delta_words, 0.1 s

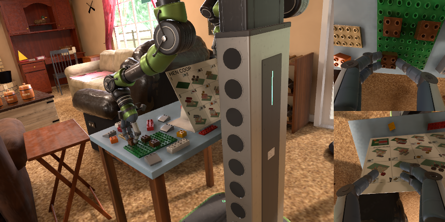R 260 171 1246, 0 100 0, -75 0 -66, 43, tips 0 -31 145, 12 29 147, -12 29 147. L -196 419 911, -4 100 4, 61 6 -79, 25, tips 0 20 144, 12 -22 146, -12 -22 146. Base. Camera 462, -4 33 94, 99 13 0

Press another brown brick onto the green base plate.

R right 0 open 1t500500500i500500500m500500500 L down 7 close 15t500473487i500526489m500526490 B500500500
